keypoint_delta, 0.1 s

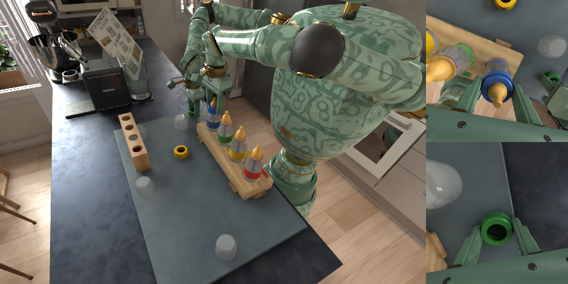R -62 546 756, 1 100 -1, -46 1 89, 48. L 20 429 623, 0 100 0, -58 1 81, 47. Base. Camera 572, 2 69 72, 100 -3 0

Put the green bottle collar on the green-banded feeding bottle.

R500500500494500510505500490 L500500500493501511508501490 B500500500
